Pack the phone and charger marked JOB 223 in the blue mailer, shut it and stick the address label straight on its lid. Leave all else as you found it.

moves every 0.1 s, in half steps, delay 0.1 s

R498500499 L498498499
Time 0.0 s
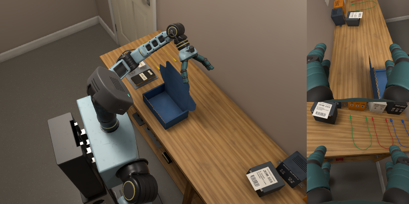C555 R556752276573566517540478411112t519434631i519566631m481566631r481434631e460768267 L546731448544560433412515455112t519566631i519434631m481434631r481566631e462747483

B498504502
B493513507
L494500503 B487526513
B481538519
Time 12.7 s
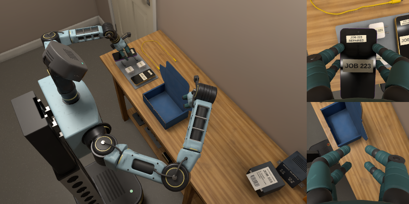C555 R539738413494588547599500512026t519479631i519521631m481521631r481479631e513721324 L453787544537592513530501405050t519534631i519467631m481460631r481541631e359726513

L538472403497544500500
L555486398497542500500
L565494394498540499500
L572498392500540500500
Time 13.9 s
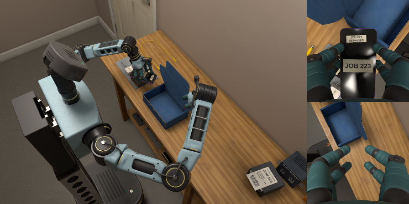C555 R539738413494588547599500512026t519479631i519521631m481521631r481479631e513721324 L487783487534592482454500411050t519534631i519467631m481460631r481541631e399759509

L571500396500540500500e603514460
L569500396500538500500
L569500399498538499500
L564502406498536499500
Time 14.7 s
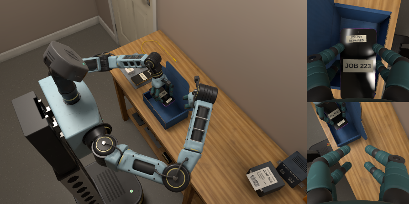C555 R539738413494588547599500512026t519479631i519521631m481521631r481479631e513721323 L509784455524592470422500437050t519534631i519467631m481460631r481541631e427759496

L507498488
hold
hold
hold
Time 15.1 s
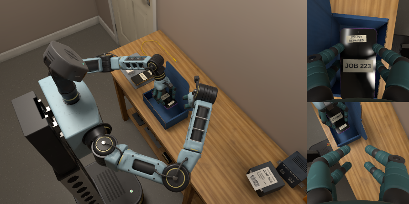C555 R539738413494588547599500512026t519479631i519521631m481521631r481479631e513721323 L511784452524592469420501440050t519534631i519467631m481460631r481541631e430758494

hold
hold
L496498502
L495500504
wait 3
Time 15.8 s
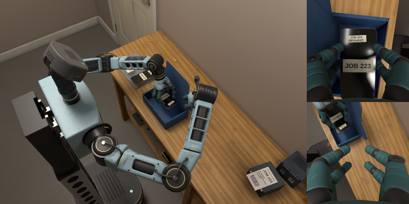C555 R539738413494588547599500512026t519479631i519521631m481521631r481479631e513721323 L511785453524592469420501440050t519534631i519467631m481460631r481541631e429758494

L502522504502502501500
L508546506503502502500e504514485
L508566506503500502500
L505574504
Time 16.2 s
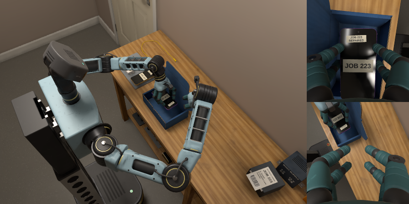C555 R539738413494588547599500512026t519479631i519521631m481521631r481479631e513721323 L512790453522593470420500441050t519534631i519467631m481460631r481541631e429761493

L499578502502500501500
L497576500
L496568502
L496556502
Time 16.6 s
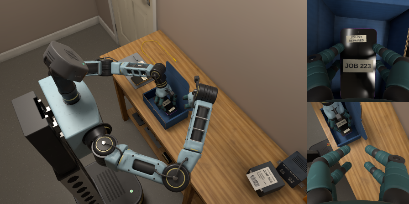C555 R539738413494588547599500512026t519479631i519521631m481521631r481479631e513721323 L513803453522593471420500441050t519534631i519467631m481460631r481541631e428763491

L497534500
Lt500490498i500518496m500524496r500476496
Lt500497500i500506499m500508500r500492500
Lt500501500i500499500m500499500r500501500
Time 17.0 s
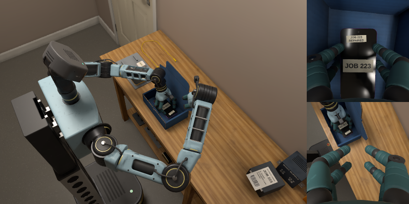C555 R539738413494588547599500512026t519479631i519521631m481521631r481479631e513721324 L512809454522593471420500440050t519534631i519467631m481460631r481541631e427765490

Lt500503500i500496500m500497500r500503500
Lt500506500i500494500m500495500r500505500
Lt500514500i500484500m500487500r500512500
Li500487500m500486500r500514500
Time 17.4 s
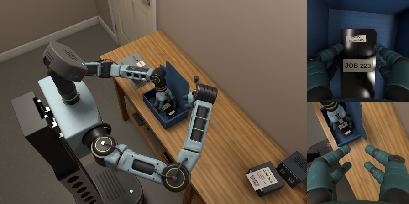C555 R539738413494588547599500512026t519479631i519521631m481521631r481479631e513721324 L513810454522593471420500440058t519538631i519464631m481457631r481544631e427765490

Lt500508500m500485499r500515500
Lm500489499r500513499
Lm500501500r500512499
Lm500508500r500510498
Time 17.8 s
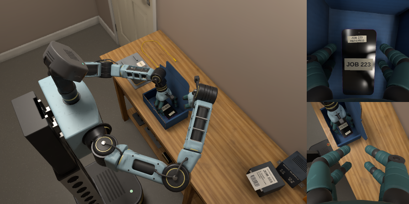C555 R539738413494588547599500512026t519479631i519521631m481521631r481479631e513721324 L513810454521593471420499441079t519548631i519453631m481443631r481554631e427765490

Lm500510500r500506499
Lm500511500r500502499
Lm500511501r500499500
Lm500511501r500497501
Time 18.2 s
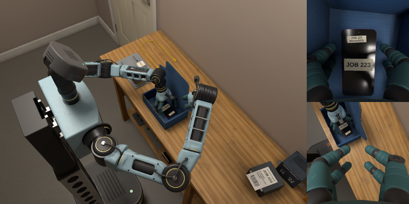C555 R539738413494588547599500512026t519479631i519521631m481521631r481479631e513721324 L513810454522593471420501441079t519548631i519453631m481448630r481561630e427765490

Lm500511501r500495501
L496498499m500511501r500494501
L496480499r500493501
L496452499t500494500i500505500m500512501r500491501
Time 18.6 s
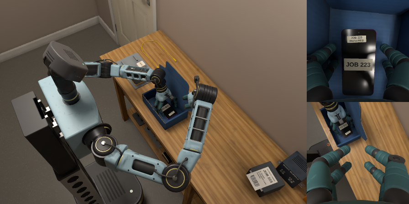C555 R539738413494588547599500512026t519479631i519521631m481521631r481479631e513721324 L512809454522593471420501441079t519548631i519453631m481455631r481557630e427765490

L496418499m500507500r500486501e511480508
L490398500t500494500i500505500m500503500r500487500e514474511
L481390508t500495500i500505500r500488500e509472517
L469398521502500501500i500505500m500503500r500498500
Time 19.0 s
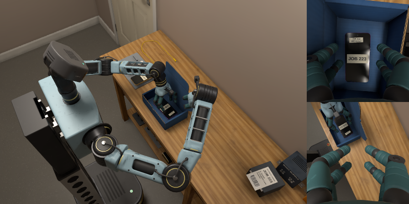C555 R539738413494588547599500512026t519479631i519521631m481521631r481479631e513721323 L511793454522593471420501440068t519541631i519457631m481462631r481543631e428761493

L453428549503498502500t500490500i500515499m500513499r500490500
L439462577t500497500i500505500m500504500r500495500
L433486595504498505500t500501500i500499500m500497500r500497500
L431496601
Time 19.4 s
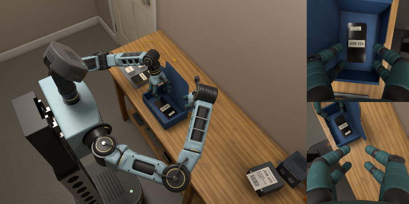C555 R539738413494588547599500512026t519479631i519521631m481521631r481479631e513721324 L502783465522594473420501440055t519536631i519465631m481467631r481538631e421758501

L431502604504500505500i500496500e430494540
L433504602504500505500e431492535
L437508603505498504500e434490530
L443512608505498504500
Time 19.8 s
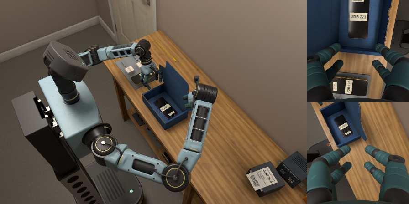C555 R539738413494588547599500512026t519479631i519521631m481521631r481479631e513721323 L490784484520595475421501439061t519539631i519461631m481462631r481538631e408756508

L449518610
L458522611503500502500
L467528610
L471532611
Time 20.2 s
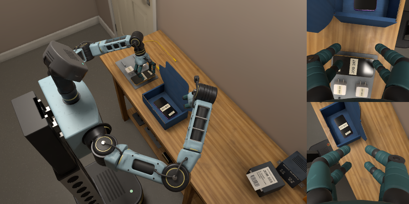C555 R539738413494588547599500512026t519479631i519521631m481521631r481479631e513721324 L483788505519595476421500439061t519539631i519461631m481462631r481539631e398753512

L474534611
L477534610
L477534606
L479530597
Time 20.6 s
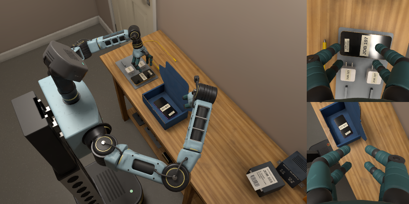C555 R539738413494588547599500512026t519479631i519521631m481521631r481479631e513721324 L479793523518595476421500439061t519539631i519461631m481462631r481539631e396752513

L484524574
L490516550
L495508524
L497502508
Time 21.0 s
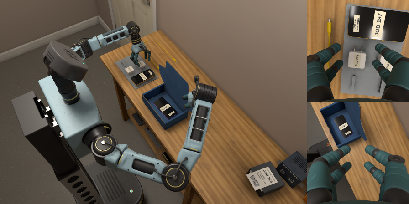C555 R539738413494588547599500512026t519479631i519521631m481521631r481479631e513721323 L477798536519595476421500439061t519539631i519461631m481462631r481539631e398750514

hold
hold
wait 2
L501498496
hold
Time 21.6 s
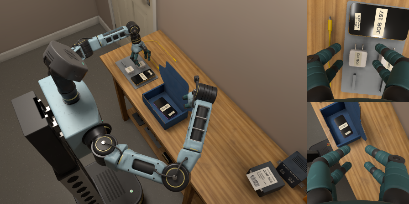C555 R539738413494588547599500512026t519479631i519521631m481521631r481479631e513721324 L477798536518596477421501439061t519539631i519461631m481462631r481539631e398750514

hold
hold
L497514500
L497528500
L496540502499498502500
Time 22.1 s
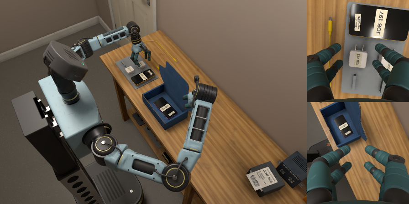C555 R539738413494588547599500512026t519479631i519521631m481521631r481479631e513721324 L477799536518596477421501439061t519539631i519461631m481462631r481539631e398751513

L496542502
L494540501
L494534501
L497522500
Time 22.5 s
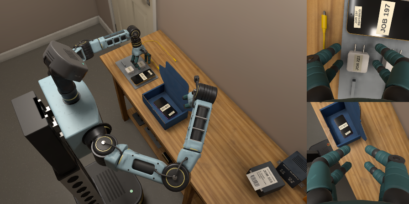C555 R539738413494588547599500512026t519479631i519521631m481521631r481479631e513721324 L477806537518596477421499438061t519539631i519461631m481462631r481539631e399753513

hold
L498502499
hold
Lt500488500i500512500m500512500r500488500
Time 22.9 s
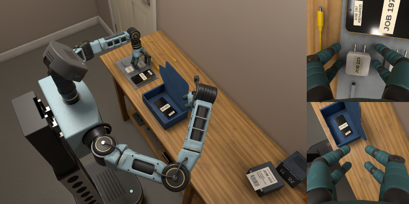C555 R539738413494588547599500512026t519479631i519521631m481521631r481479631e513721324 L476809537518596477421500438061t519539631i519461631m481462631r481539631e399753512

hold
Lt500488500i500512500m500512500r500488500
Lt500498499i500504499m500505499r500495499
Lt500492498i500513497m500514497r500485497
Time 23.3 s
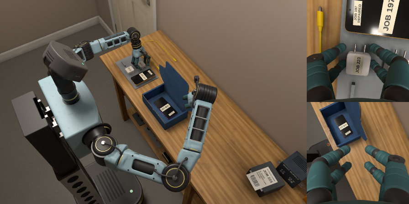C555 R539738413494588547599500512026t519479631i519521631m481521631r481479631e513721324 L476809537518596477421500438038t519527631i519473631m481470631r481531631e399753512

Lt500485495i500523492m500525492r500474492
Lt500480494i500530488m500532488r500467488
Lt500487495i500521491m500530489r500469488
Lt500511504i500485506m500503501r500495500
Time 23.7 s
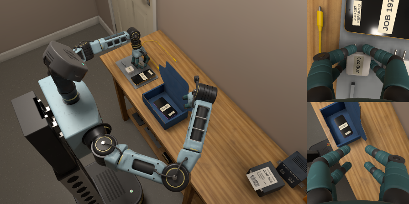C555 R539738413494588547599500512026t519479631i519521631m481521631r481479631e513721324 L476809537518596477421500438000t519510625i519497622m481472630r481529631e399753512

Lt500515506
Lm500504501r500494500
Lm500506501r500492500
Lm500506500r500491499
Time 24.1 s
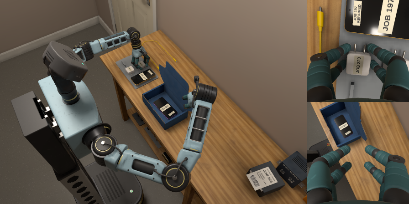C555 R539738413494588547599500512026t519479631i519521631m481521631r481479631e513721324 L476809537518596477421500438030t519524631i519478631m481471632r481530632e399753512

Li500498500m500507499r500490499
Lm500508499r500489499
Lr500488498
Lm500509499r500488498
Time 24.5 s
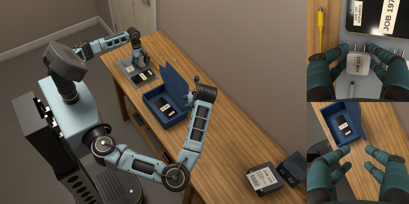C555 R539738413494588547599500512026t519479631i519521631m481521631r481479631e513721324 L476809537518596477421500438033t519525631i519475631m481471632r481530632e399753512

Lm500510498r500487497
L495498496m500511498r500486497
L490478487m500512497
L481454475r500486497e474496505
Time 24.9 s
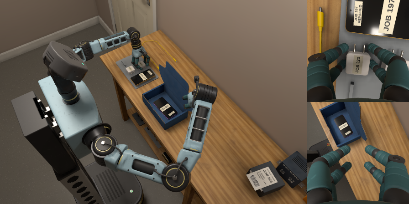C555 R539738413494588547599500512026t519479631i519521631m481521631r481479631e513721324 L476808537518596477421500438034t519525631i519475631m481471632r481529632e399753512

L472424464m500513497r500485496
L467406450m500514496r500484496
L478404433m500515496
L496416416m500516496r500484496
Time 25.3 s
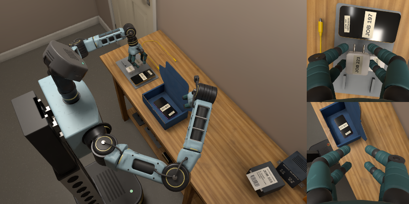C555 R539738413494588547599500512026t519479631i519521631m481521631r481479631e513721323 L471793528518596478422501438034t519525631i519475631m481471632r481528632e389750515

L521442400499502502500m500516496r500483495
L541466393m500517495r500482495
L556484390m500518495
L562494392500502500500r500482495
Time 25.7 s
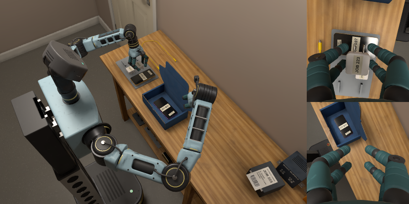C555 R539738413494588547599500512026t519479631i519521631m481521631r481479631e513721324 L476786512517596478421500439034t519525631i519475631m481471632r481528632e391750515

L563498390m500519495r500481494
L562500392m500520494e576526472
L562500392r500480494e580524468
L564500393500500500500m500521494e582520462
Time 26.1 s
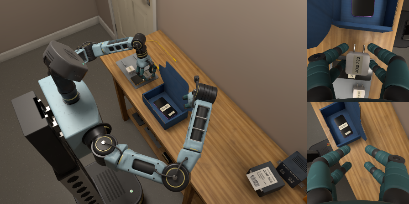C555 R539738413494588547599500512026t519479631i519521631m481521631r481479631e513721324 L489786490517596478421500439034t519525631i519475631m481471632r481528632e407755509

L564500393500502500500m500522494r500479494
L562500392m500522493r500479493
L561500393m500523493r500478493
L559500396m500524493
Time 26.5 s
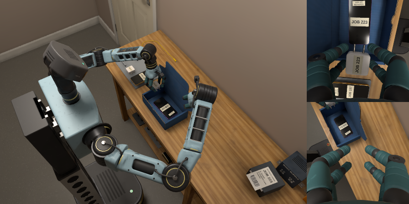C555 R539738413494588547599500512026t519479631i519521631m481521631r481479631e513721324 L499786472516596478420499440034t519525631i519475631m481471632r481528632e418757504

L552498412m500524492r500477492
L542498429501502498500m500525492e554498456
L527498451r500476492
L516500469m500526492
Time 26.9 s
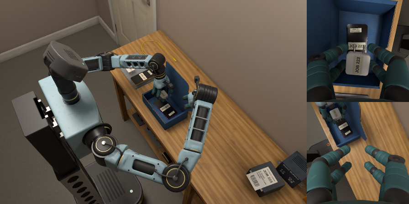C555 R539738413494588547599500512026t519479631i519521631m481521631r481479631e513721323 L510786456516596478420500441034t519525631i519475631m481472631r481528631e432756493

Lr500475492
Lm500527491r500475491
L497498500m500528491r500474491
hold
Lm500529490r500473491
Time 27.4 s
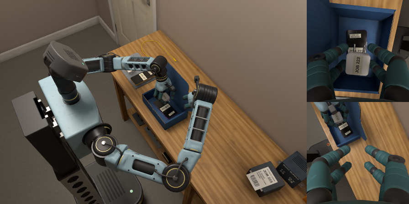C555 R539738413494588547599500512026t519479631i519521631m481521631r481479631e513721324 L511786454516596478420500441034t519525631i519475631m481472631r481528631e433756492

Lr500473490
Lm500530490r500472490
L496498502m500530489
Lm500531489r500471490
L496498502
Lm500532488r500470489
hold
Lm500533488r500469489
Lm500533487r500469488
L499512502m500534487r500468488
L499530502
L499548502
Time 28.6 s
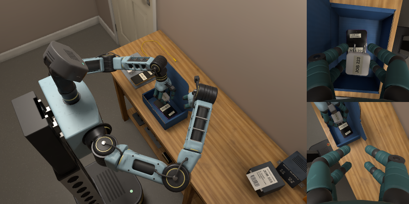C555 R539738413494588547599500512026t519479631i519521631m481521631r481479631e513721323 L511787454516596478420500441034t519525631i519475631m481472631r481528631e433756492

L499560502m500535486r500467487
L499568502
L499568502m500536486r500466487
L497562500m500536485r500466486
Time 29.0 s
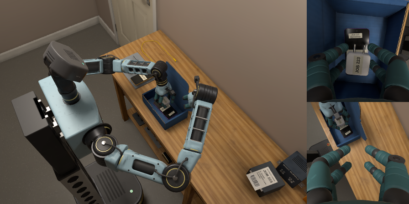C555 R539738413494588547599500512026t519479631i519521631m481521631r481479631e513721323 L511797454516596478420500441034t519525631i519475631m481472631r481528631e431759492

L497550500m500537485r500465486e491520488
L497534500
Lt500502500i500498500m500536485
Lt500512500i500488500m500527490r500475491
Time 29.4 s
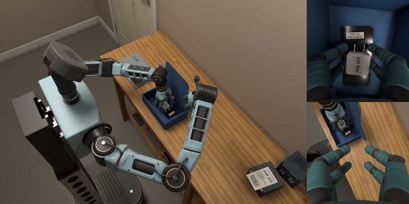C555 R539738413494588547599500512026t519479631i519521631m481521631r481479631e513721323 L511807454516596478420500441034t519525631i519475631m481472631r481528631e430763490

Lm500525490r500477491
Lm500524491r500478492
Lm500522492r500479493
Lm500520492r500480493
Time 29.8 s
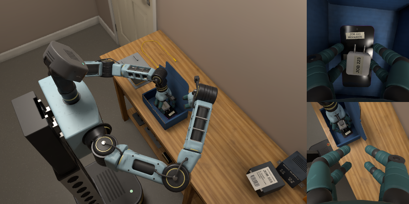C555 R539738413494588547599500512026t519479631i519521631m481521631r481479631e513721323 L511808454516596478420500441055t519536631i519465631m481473631r481529631e430763490

Lm500518493r500481494
Lm500516494r500483494
Lm500514495r500484495
Lm500513496r500486496
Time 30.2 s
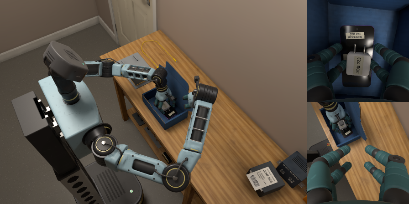C555 R539738413494588547599500512026t519479631i519521631m481521631r481479631e513721323 L511808454516596478420500441057t519537631i519464631m481472630r481529630e430763490

Lm500511497r500487497
Lm500510498r500489497
Lm500509498r500490498
Lm500507499r500492498
Lm500506499r500493499
Lm500504500r500495499
Lm500503500r500496500
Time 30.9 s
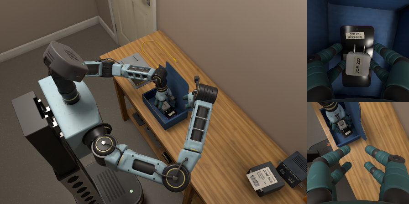C555 R539738413494588547599500512026t519479631i519521631m481521631r481479631e513721323 L511808454516596478420500441057t519537631i519464631m481471630r481529630e430763490

Lm500502500r500498500
Lm500501500r500499500
Lm500499500r500501500
Lm500498501r500502500
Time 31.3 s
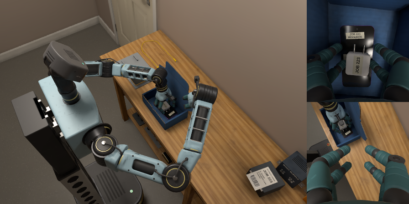C555 R539738413494588547599500512026t519479631i519521631m481521631r481479631e513721323 L511808454516596478420500441057t519537631i519464631m481470630r481530630e430763490

Lm500497501r500503501
Lm500496501r500504501
Lm500495500r500505501
Lr500505500
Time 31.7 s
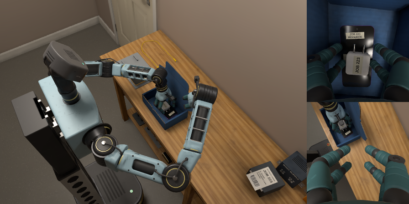C555 R539738413494588547599500512026t519479631i519521631m481521631r481479631e513721323 L511808454516596478420500441057t519537631i519464631m481466631r481534631e430763490

hold
hold
hold
L497480500
L496460502t500494500i500506500m500506500r500494500
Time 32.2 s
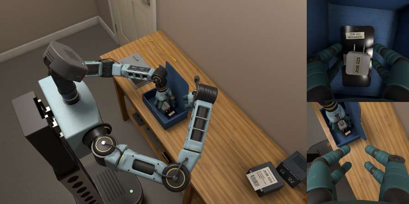C555 R539738413494588547599500512026t519479631i519521631m481521631r481479631e513721323 L511808454516596478420500441057t519537631i519464631m481463631r481537631e430763490

L491436506t500488500i500512500m500512500r500488500
R496498502498500499500 L484420508498500499500t500488500i500512500m500512500r500488500
R494496515498498493500 L474418515492500497500t500489500i500511500m500512500r500488500
R487492533495494486500 L463426522486502492500t500494498i500509498m500508498r500492498
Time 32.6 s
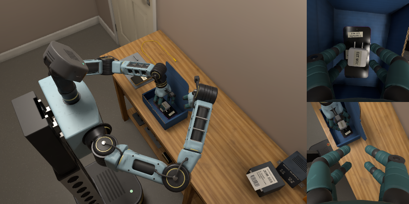C555 R539738413494588547599500512026t519479631i519521631m481521631r481479631e514721324 L510796455517596478420500441037t519526631i519473631m481473631r481527631e429759494

R479490557491492476500 L459446531480504487500t500496500i500504500m500504500r500496500e449510534
R475486576488488466500 L459466534475504483500t500493498i500510497m500509497r500491497
R471484588486486462500 L462484534473504482500t500488496i500518494m500518494r500482494
R471484591487486460500 L465492533472506481500t500498499i500504499m500503499r500497499
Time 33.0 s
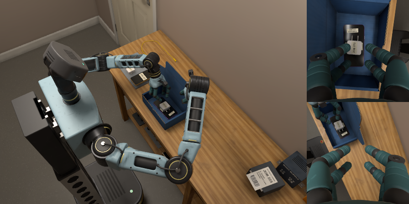C555 R537737422504591542598488517026t519479631i519521631m481521631r481479631e516719332 L504787459523592467419500442024t519520631i519480631m481479630r481521630e422761499

R471484591487486460500 L466496532472506481500t500505502i500494502m500495502r500505502
R471484591489486459500 L467496530472506481500
R470488593487486458500 L467498530472504481500
R466494595489486459500 L466500532472504481500
